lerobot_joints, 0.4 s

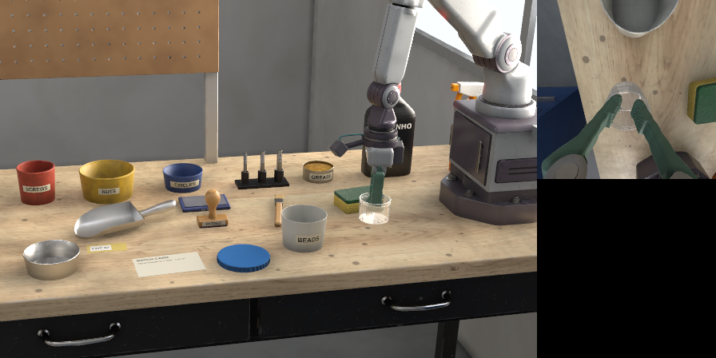R joints -22 47 122 1 12 -142, 331 137 88, 0 0 -100, -28 -96 0, 17. Camera 908 1597 739, -22 -90 -36, -97 23 3
{"j1.pos": -22.4, "j2.pos": 46.5, "j3.pos": 121.8, "j4.pos": 1.0, "j5.pos": 11.6, "j6.pos": -142.3, "grip.pos": 17}

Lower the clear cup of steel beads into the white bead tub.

{"j1.pos": -17.0, "j2.pos": 47.6, "j3.pos": 102.5, "j4.pos": 0.4, "j5.pos": 29.8, "j6.pos": -146.5, "grip.pos": 20}
